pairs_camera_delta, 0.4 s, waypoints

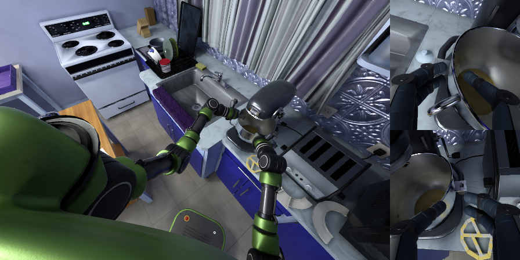R 379 50 757, 57 -14 81, 66 66 -35, 26, tips 0 -22 145, 12 22 146, -12 21 147. L 281 -102 903, 67 -6 74, 65 52 -55, 26, tips 0 22 146, 12 -21 147, -12 -21 147. Base. Head 23 55. Camera 1786, 0 -57 -82

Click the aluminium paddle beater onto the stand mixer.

R: position x=-14 y=+40 z=+7 rotation rx=-13.2 ry=-1.3 rz=-27.5 grip=-1 thumb thumb_x=+0 thumb_y=+0 thumb_z=+0 index index_x=+0 index_y=+0 index_z=+0 middle middle_x=+0 middle_y=+0 middle_z=+0 | L: position x=-34 y=-2 z=-28 grip=+1 thumb thumb_x=+0 thumb_y=+0 thumb_z=+0 index index_x=+0 index_y=+0 index_z=-1 middle middle_x=+0 middle_y=-1 middle_z=+0 | base forward=+0 left=+0 turn_left=+0.0
